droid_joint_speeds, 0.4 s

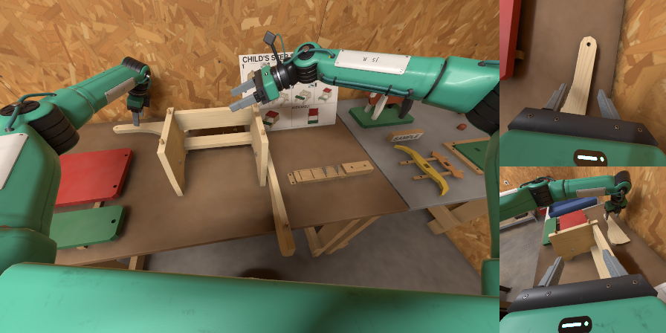R joints 101 28 -101 90 -25 40 118, 608 77 255, -10 90 -43, 99 9 -5, 77. L joints 86 36 -92 42 -110 91 108, 762 526 57, -8 37 -93, 98 19 0, 61. Torso joints 602. Base. Camera 133 5 537, 63 4 -78, 6 -100 0

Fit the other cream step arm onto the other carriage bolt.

[0.00, 0.00, 0.00, 0.00, 0.00, 0.00, 0.00, 0.30, -0.13, 0.03, -0.01, -0.06, -0.02, -0.15, -0.03, 0.45, 0.000, 0.000, 0.000, 0.000]
